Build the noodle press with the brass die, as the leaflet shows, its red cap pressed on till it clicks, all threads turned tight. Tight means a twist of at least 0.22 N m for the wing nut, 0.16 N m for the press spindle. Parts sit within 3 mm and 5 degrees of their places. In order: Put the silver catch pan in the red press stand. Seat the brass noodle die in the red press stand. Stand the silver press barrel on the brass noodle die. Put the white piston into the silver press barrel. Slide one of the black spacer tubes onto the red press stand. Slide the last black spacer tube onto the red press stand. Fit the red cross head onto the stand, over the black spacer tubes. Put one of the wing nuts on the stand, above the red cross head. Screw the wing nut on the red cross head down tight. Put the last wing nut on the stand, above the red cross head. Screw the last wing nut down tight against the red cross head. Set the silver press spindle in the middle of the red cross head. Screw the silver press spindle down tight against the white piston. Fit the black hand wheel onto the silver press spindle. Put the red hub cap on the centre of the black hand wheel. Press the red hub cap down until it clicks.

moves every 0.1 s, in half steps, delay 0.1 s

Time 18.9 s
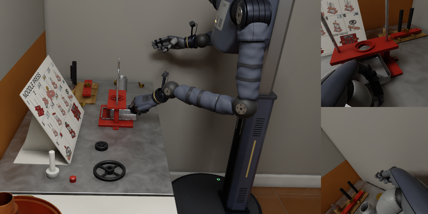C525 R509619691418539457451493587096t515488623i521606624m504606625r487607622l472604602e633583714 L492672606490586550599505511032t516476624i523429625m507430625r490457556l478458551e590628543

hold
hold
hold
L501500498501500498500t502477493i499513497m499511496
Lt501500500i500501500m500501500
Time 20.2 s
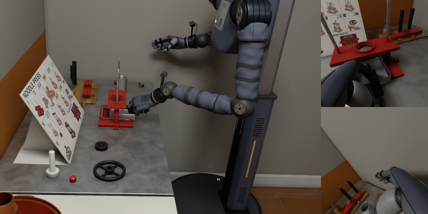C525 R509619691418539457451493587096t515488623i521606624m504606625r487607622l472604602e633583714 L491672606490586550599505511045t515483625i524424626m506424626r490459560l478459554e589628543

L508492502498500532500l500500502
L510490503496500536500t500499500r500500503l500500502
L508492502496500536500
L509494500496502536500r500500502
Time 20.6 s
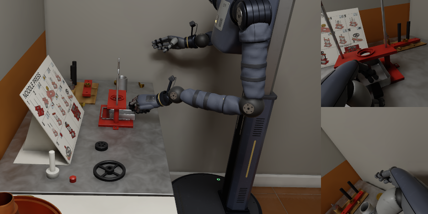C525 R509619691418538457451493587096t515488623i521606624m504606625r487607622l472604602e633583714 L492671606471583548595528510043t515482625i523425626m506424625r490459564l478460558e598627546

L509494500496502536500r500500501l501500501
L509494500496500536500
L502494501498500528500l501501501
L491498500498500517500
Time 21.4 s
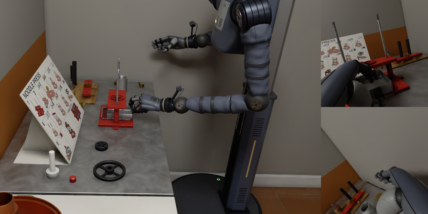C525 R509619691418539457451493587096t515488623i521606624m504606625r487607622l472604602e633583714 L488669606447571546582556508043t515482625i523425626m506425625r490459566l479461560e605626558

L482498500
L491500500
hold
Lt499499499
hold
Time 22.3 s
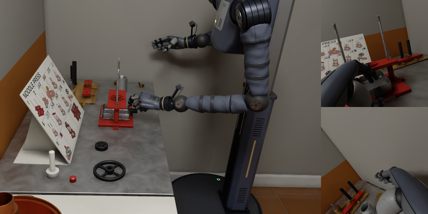C525 R509619691418539457451493587096t515488623i521606624m504606625r487607622l472604602e633583714 L490666605447571546582556508042t515481624i523425626m506424625r490459566l479461560e606626557

L522438446
L511440441
L505444444
L505450449
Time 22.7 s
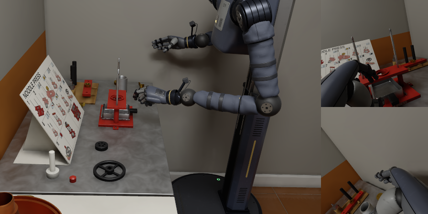C525 R509619691418538457451493587096t515488623i521606624m504606625r487607622l472604602e633583714 L494651592447571546582556508042t515481625i523425626m506424625r490459566l479461560e612622540

L504456455
L503460462
L502472472
L502488487
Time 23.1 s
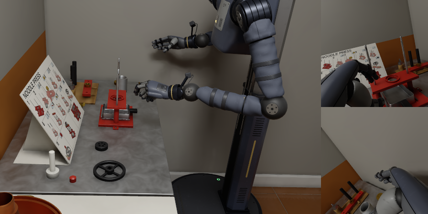C525 R509619691418538457451493587096t515488623i521606624m504606625r487607622l472604602e633583714 L495644585447571546582556508042t515481625i523425626m506424625r490459566l479461560e613620531

hold
hold
Rm500499500
Ri498500500m500485500r500492501l500499501
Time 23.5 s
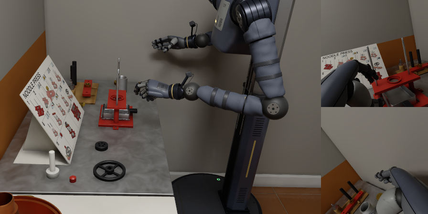C525 R509619691418538457451493587096t515488623i521606624m504606625r487607622l472604602e633583714 L495643584447571546582556508042t515481625i523425626m506424625r490459566l479461560e613619529

Ri496500500m500453485r500462496l502480507
Ri495500500m501446465r502438471l505448498
Rm502461454r502448450l507439471
Ri498500500m502484466r503476452l505461452
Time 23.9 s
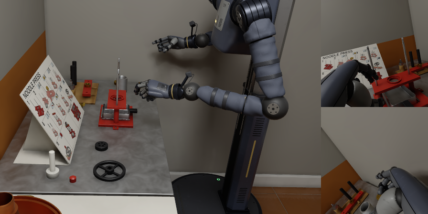C525 R509619691418538457451493587076t515488623i517605624m505552599r488551604l475563606e633583714 L495643584447571546582556508042t515481625i523425626m506424625r490459566l479461560e613619529

Rm501495484l502488465
Rl500501484
hold
Rm500500499l500501497
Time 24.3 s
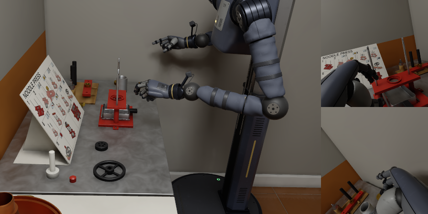C525 R509619691418538457451493587072t515488623i515606624m506543575r490540567l479539561e633583714 L495643584447571546582556508042t515481625i523425626m506424625r490459566l479461560e613619529

R497498496499498502500
R494494490497496505500
R490488484498492508500e495510497
R487484476497488512500e492512498
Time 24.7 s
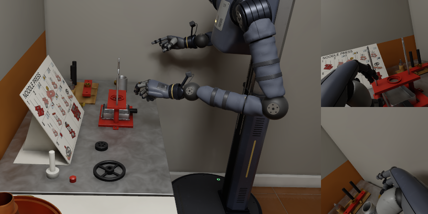C525 R508618690418536455449493586072t515488623i515606624m506543574r490540566l478539560e633584713 L495643584447571546582556508042t515481625i523425626m506424625r490459566l479461560e613619529

R483482467496484513500e491518496
R481482462495482515500e488524492
R482482455495478515500e487528491
R483484447496474513500e486530489
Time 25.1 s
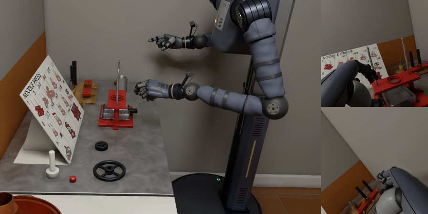C525 R504614682421526444440490579072t515488623i515606624m506543574r490540566l478539560e631588713 L495643584447571546582556508042t515481625i523425626m506424625r490459566l479461560e613619529

R484488441497472512500e481534489 L500498500
R484494437497470510500e478536487
R485504435498468504500e476538486
R486514433501466498500e471538486
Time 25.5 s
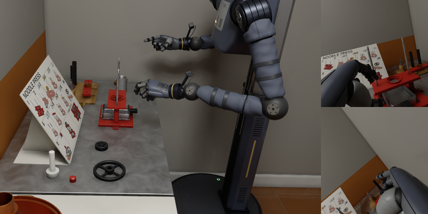C525 R501612668433519428426486565072t515488623i515606624m506543574r490540566l478539560e627595710 L495643584447571546582556508042t515481625i523425626m506424625r490459566l479461560e613619529

R487524436504468493500e469540487
R486536442507472486500e465538485
R483546452510476480500e463538484
R480554464512482475500e460540482
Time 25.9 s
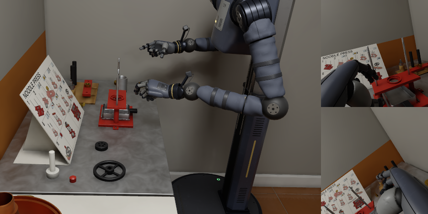C525 R499618655452525416412491547072t515488623i515606624m506543574r490540566l478539560e620604707 L495643584447571546582556508042t515481625i523425626m506424625r490459566l479461560e613619529

R475560474516490472500e458540482
R469564490519498469500e456538481
R465564503520506468500e454534480
R460560518519516469500e454532480
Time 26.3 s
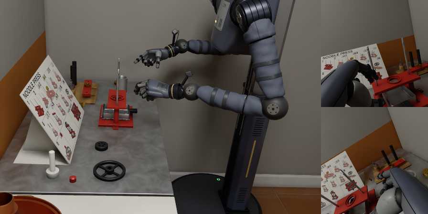C525 R494632650465544417409505541072t515488623i515606624m506543574r490540566l478539560e611612703 L495643584447571546582556508042t515481625i523425626m506424625r490459566l479461560e613619529

R456552530520524472500e452530479
R455544542521532475500e452530479
R453532551521538479500e452526479
R455522556520542483500e454522480
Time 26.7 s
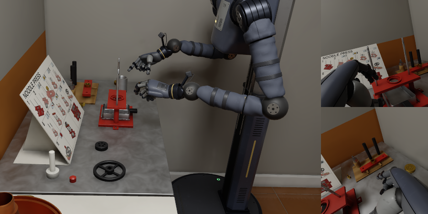C525 R484644658461562432421515560072t515488623i515606624m506543574r490540566l478539560e601618699 L495643584447571546582556508042t515481625i523425626m506424625r490459566l479461560e613619529

R457510561519546489500e456520481
R460500563516546494500e458518482
R467492559514544498500e461516483
R473484556513542502500e465512485
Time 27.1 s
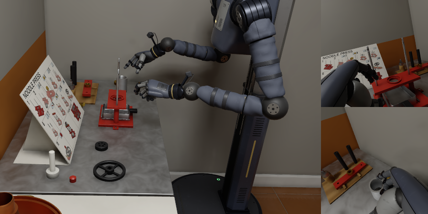C525 R475646672447572456446511583072t515488623i515606624m506543574r490540566l478539560e592622695 L495643584447571546582556508042t515481625i523425626m506424625r490459566l479461560e613619529

R477480551511540505500e469510487
R481480544508536506500e472508489
R487480536506530505500e476506490
R490482529505524507500e481504493
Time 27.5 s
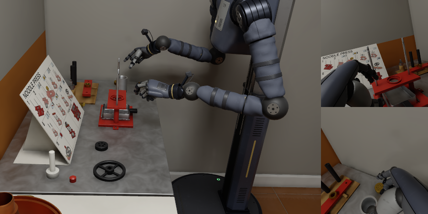C525 R470642683435572477471504596072t515488623i515606624m506543574r490540566l478539560e585625693 L495643584447571546582556508042t515481625i523425626m506424625r490459566l479461560e613619529

R494486522504518506500e487504494
R496490513503510504500e491502496
R497494505502504501500e495500497
hold
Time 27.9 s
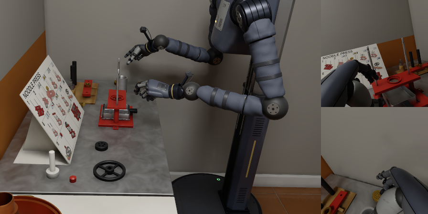C525 R468639688430571487482500598072t515488623i515606624m506543574r490540566l478539560e582625691 L495643584447571546582556508042t515481625i523425626m506424625r490459566l479461560e613619529

hold
R500502500501502498500t500501500i500499500
R497504505497514492500t500509502i500491502
R493506510495526487500t500513501i500488501e457512466
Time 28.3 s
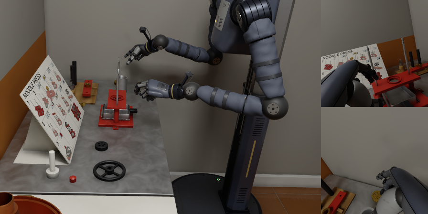C525 R468639688431572488484500599070t515489623i515604624m506543574r490540566l478539560e581625691 L495643584447571546582556508042t515481625i523425626m506424625r490459566l479461560e613619529

R488508510494532484500t500507502i500492502e438506481
R488512512494532481500t500519502i500481502m500500498r500501498l501500498e434502485
R489514514494532481500t500502500i500496500m500500501r500501500l501500500e435498484
R491516513494534481500t500502498i500502498m500500501e434494490
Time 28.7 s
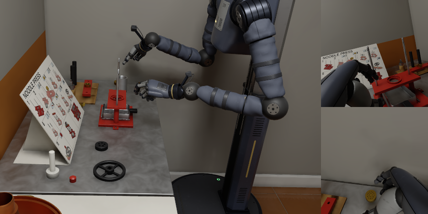C525 R466642691440580501510506599042t515507626i515584627m506543573r490540565l479539559e567627685 L495643584447571546582556508042t515481625i523425626m506424625r490459566l479461560e613619529

R491520513496534480500t500494498i500505498m500500501r500500501e437494487
R489524514496532480500t500500499e441494475
R487530514494532481500t500512500i500486500m500500499r500500499l500500499e444492468
R489532514494532481500t500502500i500499500m500500499r499500500l500499500
